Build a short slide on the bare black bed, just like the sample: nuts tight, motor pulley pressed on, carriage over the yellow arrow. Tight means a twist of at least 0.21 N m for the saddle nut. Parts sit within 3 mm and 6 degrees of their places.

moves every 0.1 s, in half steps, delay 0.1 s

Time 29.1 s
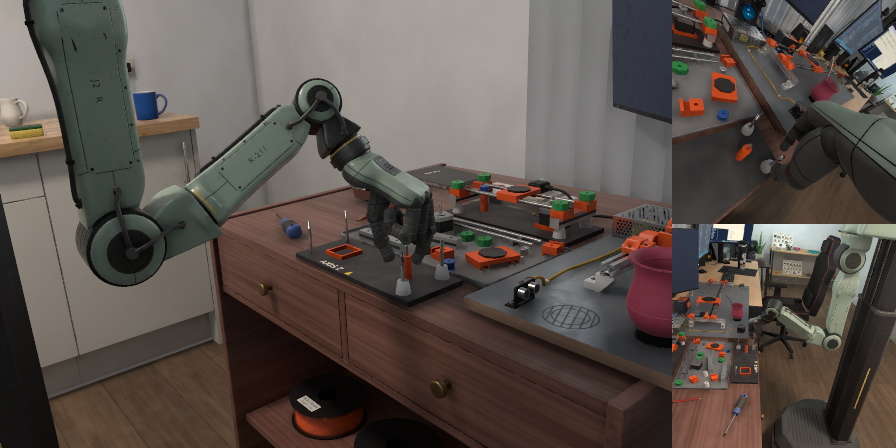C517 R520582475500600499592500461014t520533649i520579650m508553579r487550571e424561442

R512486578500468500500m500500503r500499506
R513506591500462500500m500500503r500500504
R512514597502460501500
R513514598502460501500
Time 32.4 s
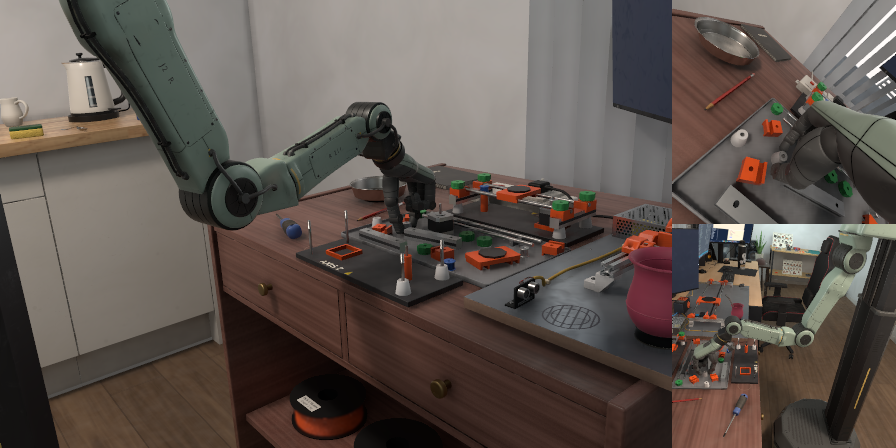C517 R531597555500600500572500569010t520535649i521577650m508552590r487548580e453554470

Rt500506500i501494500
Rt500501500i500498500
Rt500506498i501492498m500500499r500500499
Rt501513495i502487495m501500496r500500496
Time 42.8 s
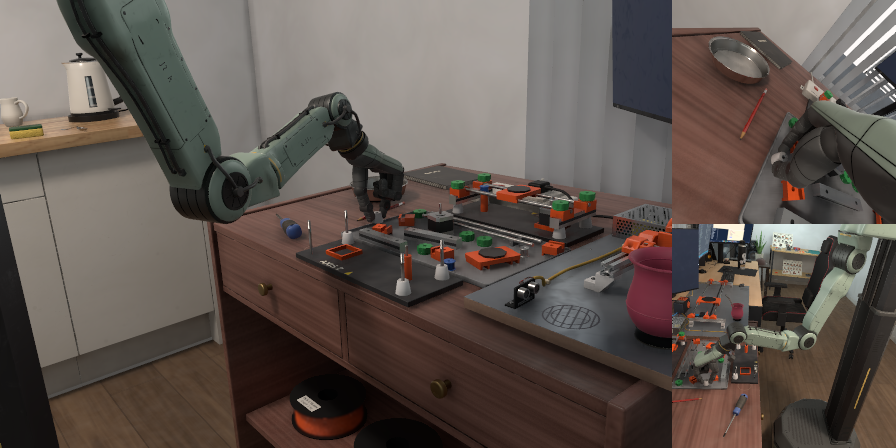C517 R517592568500600500581500559005t519538648i521572650m508553578r487550569e448553476

R483442479500504500500m500501499r500502499
R466452460500506500500
R451470440499510502500
R442484429499512502500
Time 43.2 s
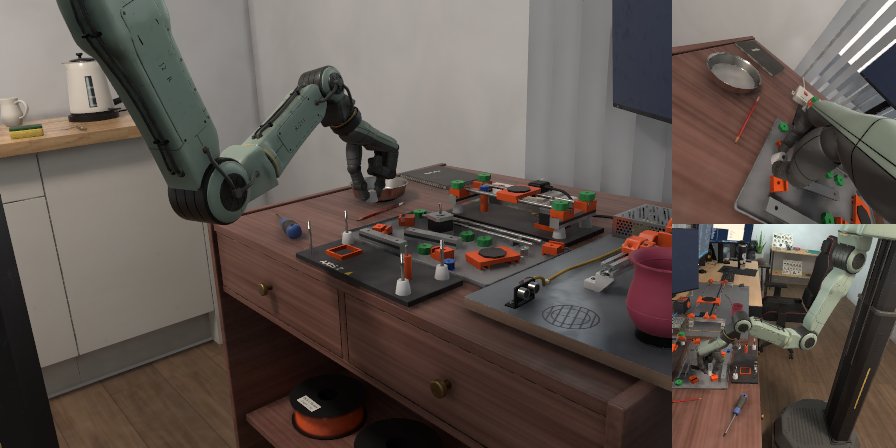C517 R513580564500600501583499556006t519538648i521572650m508554576r487552568e447554475

R437490426497514501500
R437490426497514501500
R437490426499514502500
R438492424499514502500
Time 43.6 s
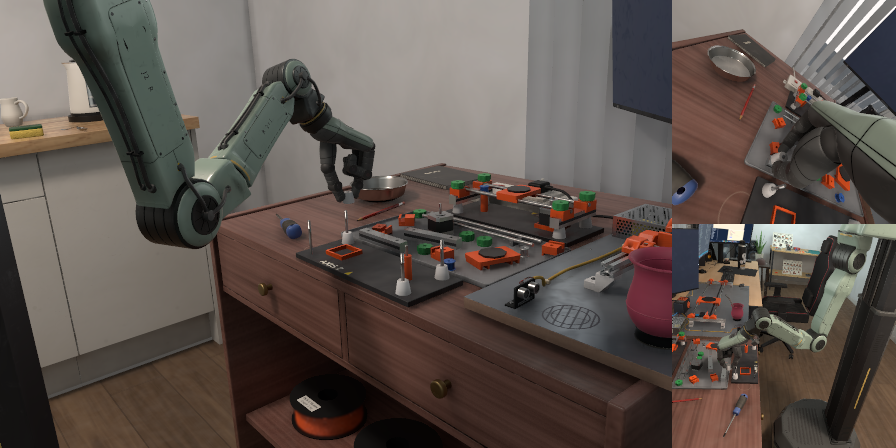C517 R500576548501600501588499548006t519538648i521572650m508554576r487552568e437559462

R438492427497512501500
R442492429496512502500
R453500444498510503500
R468508461499508502500
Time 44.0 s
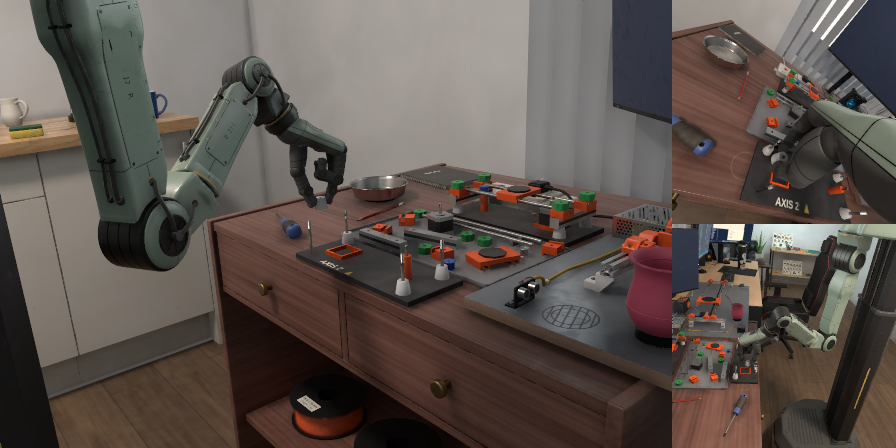C517 R486574532501600501592499539006t519538648i521572650m508554576r487552568e429561449

R485506480
hold
R500502500
hold
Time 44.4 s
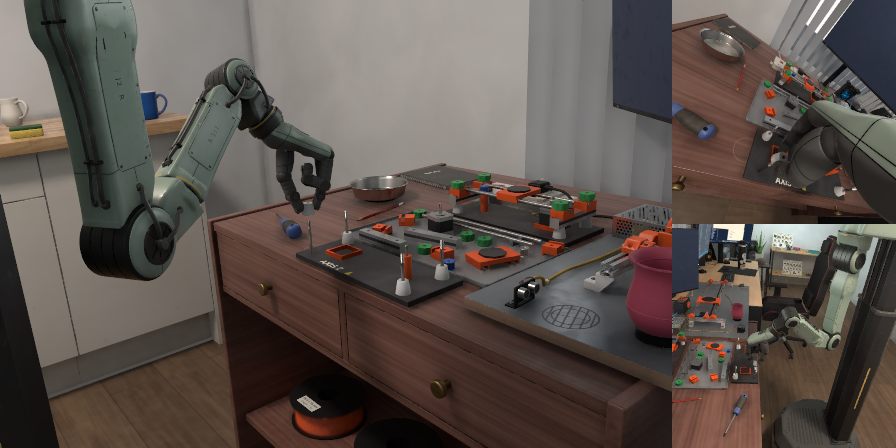C517 R482575526500600501593500536006t519538648i521572650m508554576r487552568e426561443

Rt503516496
hold
R500502500
R500508500499500497500
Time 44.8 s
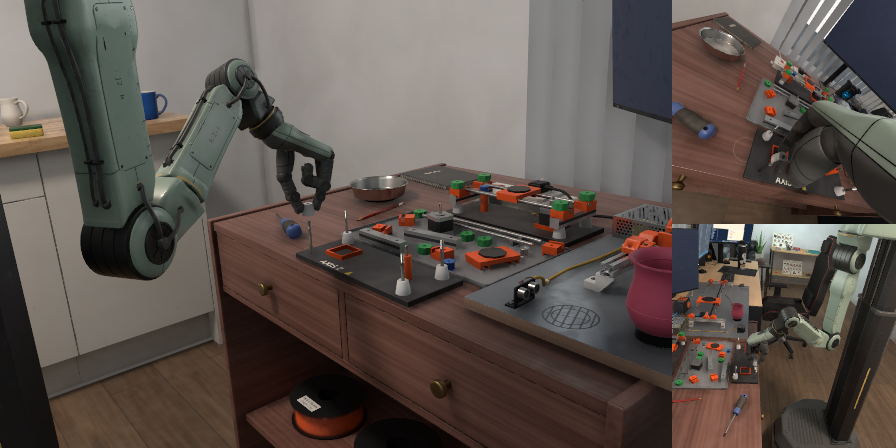C517 R482575526500600500593500536006t520538648i521572650m508554576r487552568e426561443

R499512502
R499510502
R500508500
R500510500
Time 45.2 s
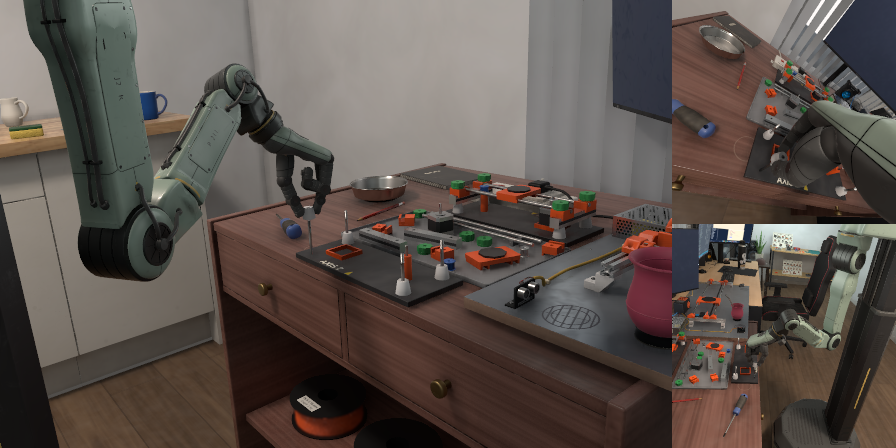C517 R482577527501600500593499536005t520538649i521572650m508554576r487552568e426561442

R500510500
R500510500
R500512500
R500506500
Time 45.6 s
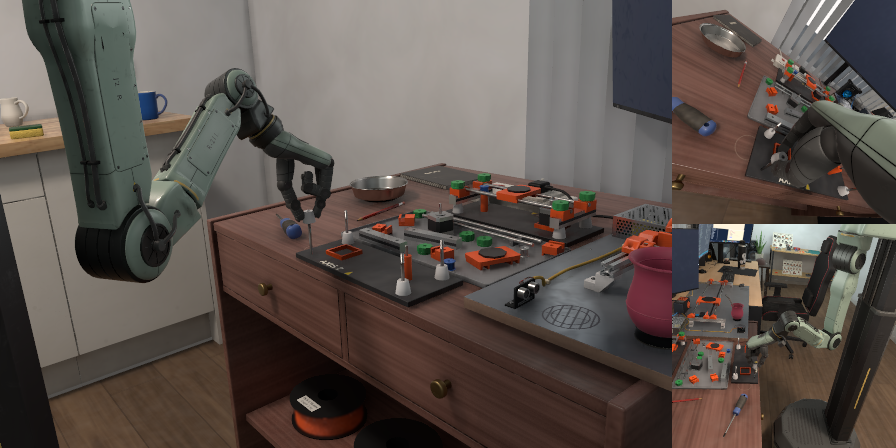C517 R482579527501600500593499536005t520538649i521572650m508554576r487552568e425561441

hold
hold
R500522500
R500544500
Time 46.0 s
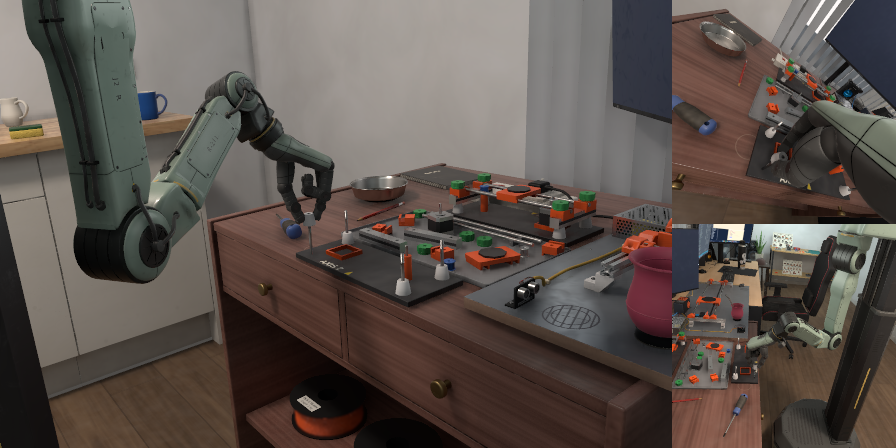C517 R482580527501600500593499536005t520538649i521572650m508554576r487552568e425561441

R500554500
R500554500
R500544500
R500530500t501512496i502489496
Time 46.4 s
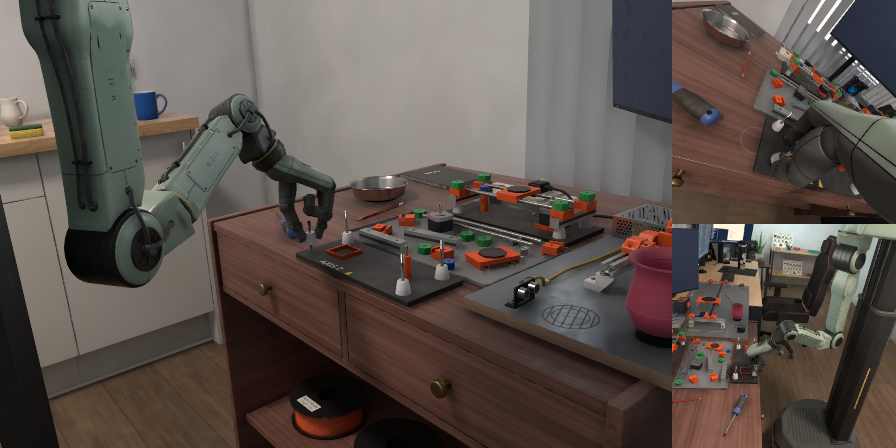C517 R482591527501600500593499536006t520538649i521572650m508554576r487552568e423561436

R500516500t500504499i500496499
Rt500499500i500501500
hold
Rt500499500i500501500
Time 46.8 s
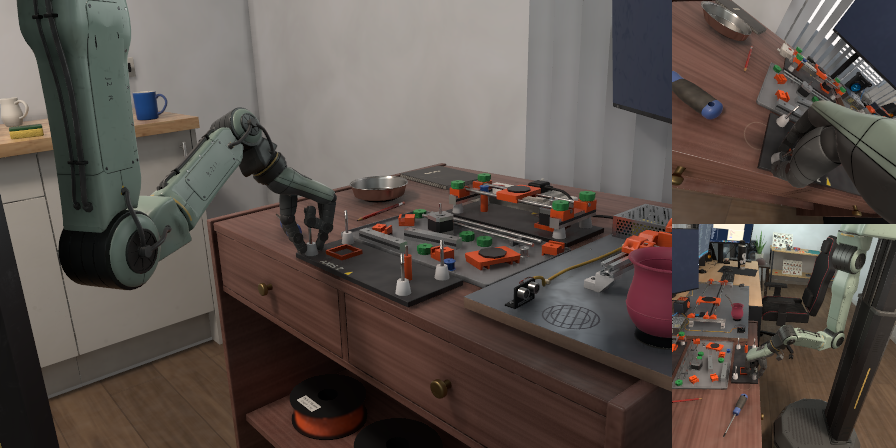C517 R482595526501600500593499536008t520537649i521573650m508555576r487552568e423561435

Rt500499500
Rt500497500i499503500
Rt500495500i499506500m500500503r500498503
Rm500498509r500497507
Rt500498500r500497508
Rm499499512r500498508
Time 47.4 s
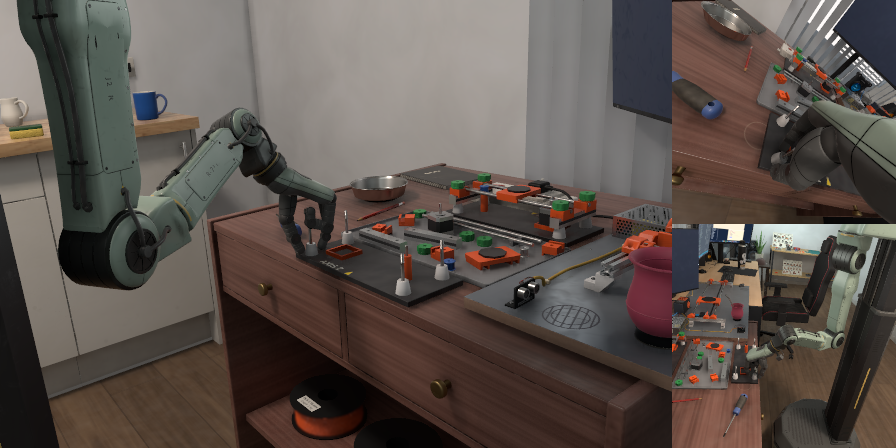C517 R482595526501600500593499536015t520532649i520579650m508554579r487550571e423561435

Rt500501500m499502510
Ri500499500m499501509r500500503
Rr500500502
Rm500499499
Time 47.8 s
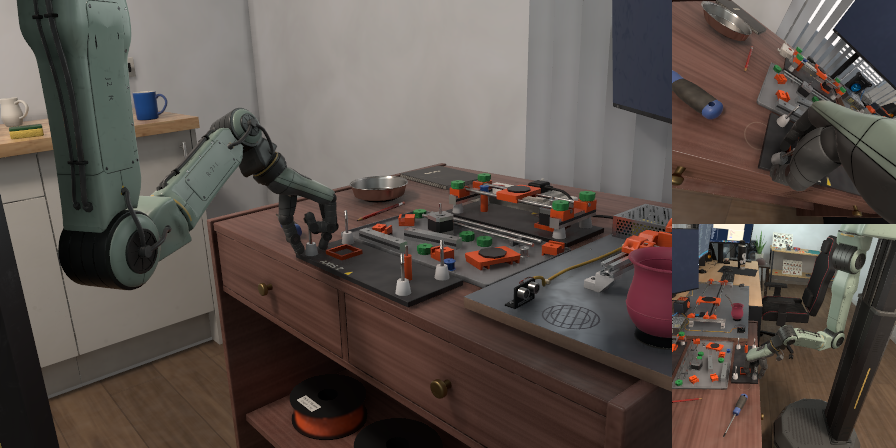C517 R482595527501600500593499536015t520532649i520580650m507553592r487548578e423561435

R500496500
R500478500
R500458500m500500498
R500442500
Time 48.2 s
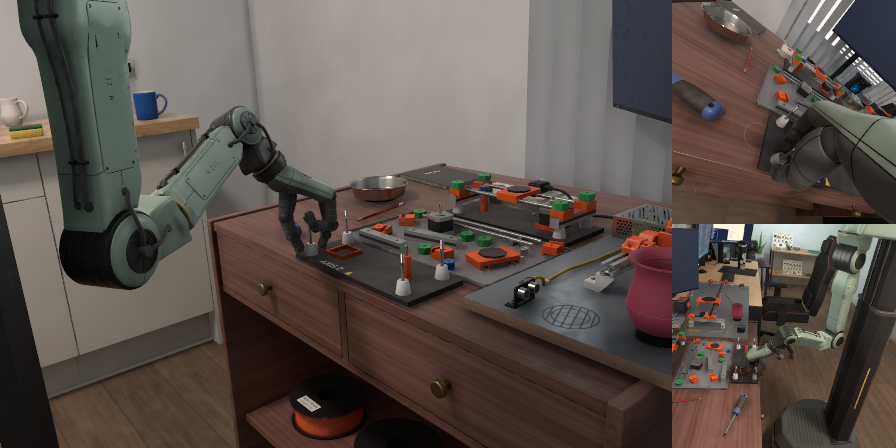C517 R482593527501600500593499536014t520533649i520579650m508553591r487548580e423561435

R502432501t500501500
R506430502497498498500
R517438507495494497500
R545474519491490496500
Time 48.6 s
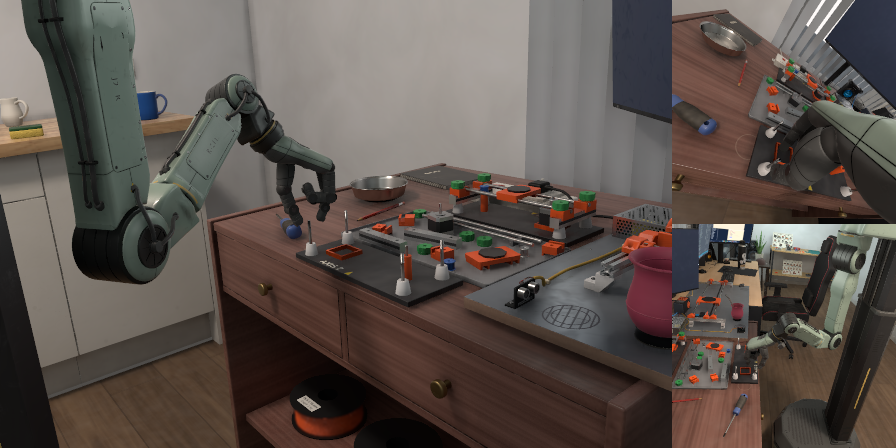C517 R483579527502600500593498536014t520533649i520579650m508553590r487548580e425561441

R575512529486486495500
R587532535483482493500
R589538536482480490500
R587538535483480489500
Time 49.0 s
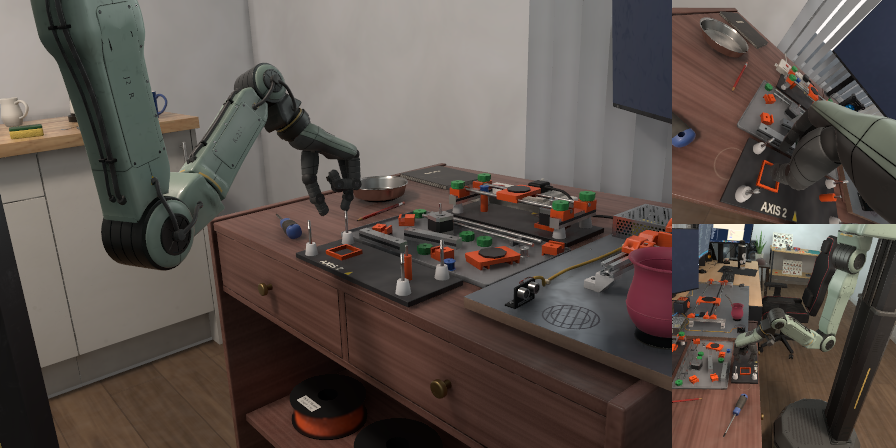C517 R497579532506599491589499546013t520534649i520579650m508553590r487548580e431561453

R582538532485482490500
R564536524490486493500
R542532516493490496500
R520518509
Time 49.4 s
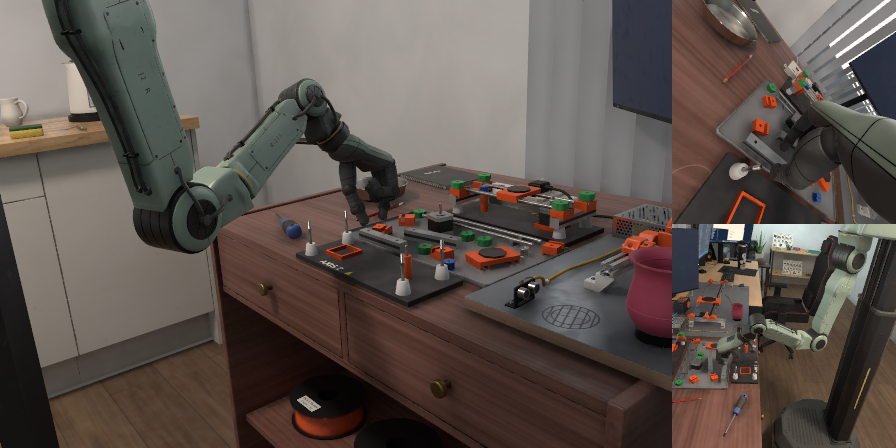C517 R514587538513597480582501557013t520534649i520579650m508553590r487548580e439559462

R505506503
hold
R498500499501500498500
R500502500t500499500i500501500
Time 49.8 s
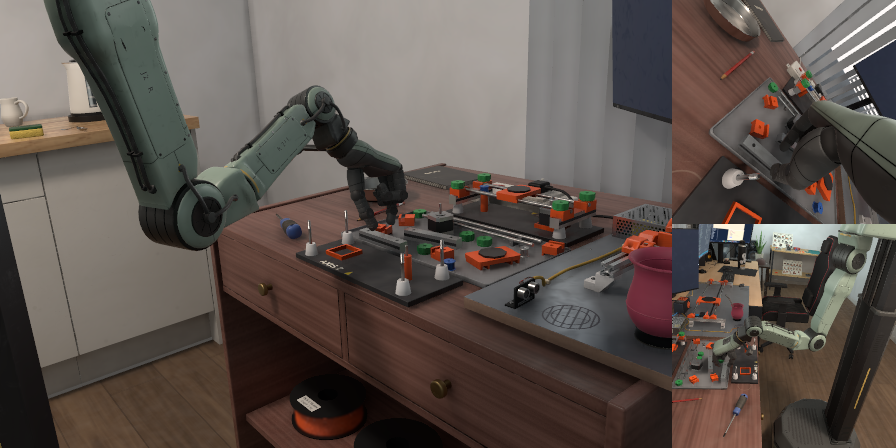C517 R517589539515597479581501559013t520534649i520579650m508553590r487548580e440559463

R500516500t500498500i500502500
R500528500t499500500i500499500
R502528501t500501500i500499500
R503522502
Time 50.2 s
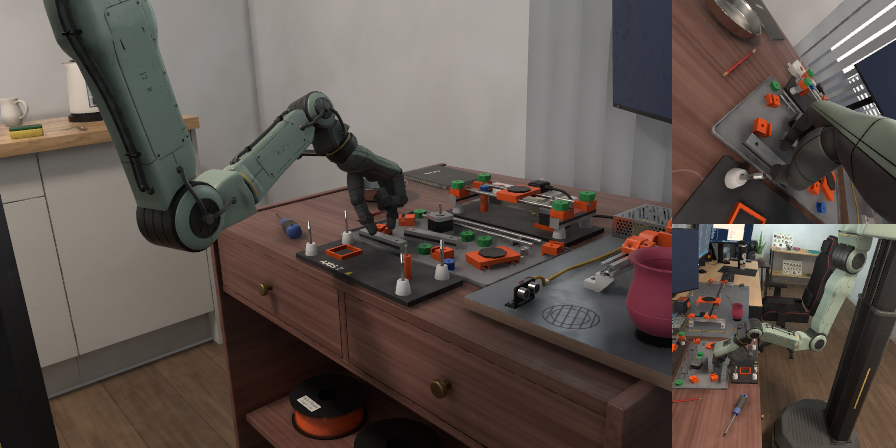C517 R517592539515597479581500559015t520532649i521580650m508553590r487548580e439559462

R507512504
R508506506
R506506506
R503510502
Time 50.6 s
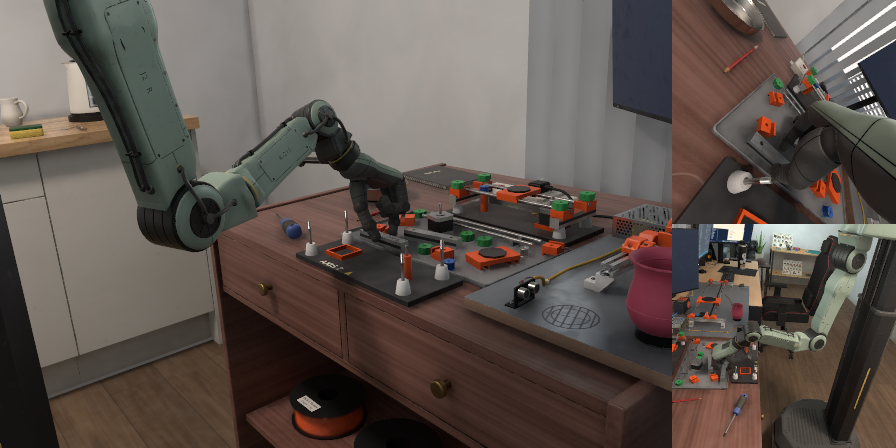C517 R518595540515597479581500559013t520534649i521578650m508553590r487548580e440559462

R502506501
hold
hold
Rt500503500i500496500
